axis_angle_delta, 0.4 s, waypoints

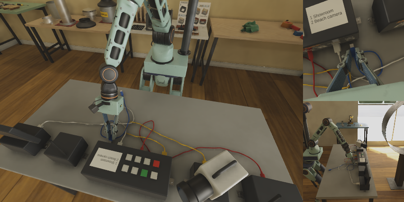R 568 -134 853, 37 0 -93, -1 -100 -1, 14. Base. Camera 841 112 1398, -68 -15 -72, -22 98 0

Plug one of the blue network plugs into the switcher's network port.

position: 1.1 0.0 0.0; rotation: -0.02 1.00 0.04 0.5; gripper: 0.0
base: 0.0 0.0 0.0
